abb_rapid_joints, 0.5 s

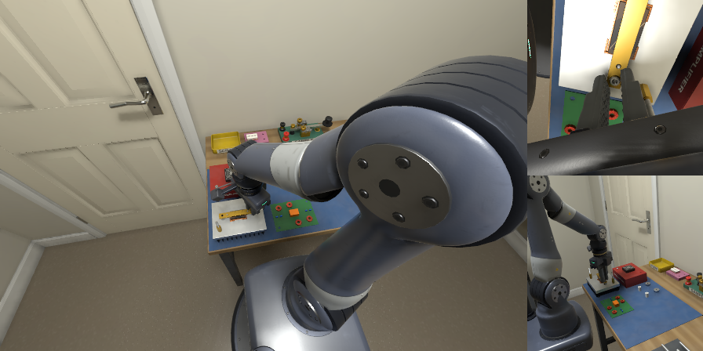R joints -27 10 118 0 52 85, 309 126 72, 1 0 -100, 85 53 0, 15. Torso joints 408. Base. Camera 13 141 624, 60 -10 -80, -17 -99 0
MoveAbsJ [-27.0,9.6,118.3,-0.4,51.9,85.2], vmax, fine, tool0;
g_MoveTo 14.9;
Set_torso [408.2];
Set_base [0.0,0.0,0.0];

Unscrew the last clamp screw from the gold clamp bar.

MoveAbsJ [-27.1,9.7,118.1,-0.7,52.2,149.2], vmax, fine, tool0;
Set_base [0.1,0.0,0.0];
